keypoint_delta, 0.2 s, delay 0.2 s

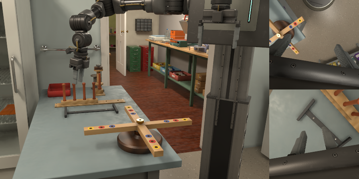R -282 305 1227, -16 99 6, 34 0 94, 39. L 300 85 921, 0 100 0, 87 0 -50, 110. Base. Camera 1300, 0 27 96, 100 -1 0

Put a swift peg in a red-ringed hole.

R424497590493496491471497497 L500500500
